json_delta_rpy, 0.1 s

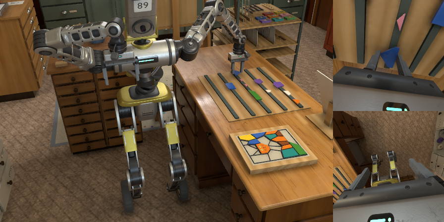R 317 -126 352, 0 0 -100, 0 -100 0, 110. L -204 599 38, 0 0 -100, 1 -100 0, 45. Base. Camera 1485 -180 931, -83 16 -54, 22 97 -5

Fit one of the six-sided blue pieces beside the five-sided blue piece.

{"left": {"position": {"x": 12.8, "y": 0.2, "z": 7.4}, "grip": 0.40}}
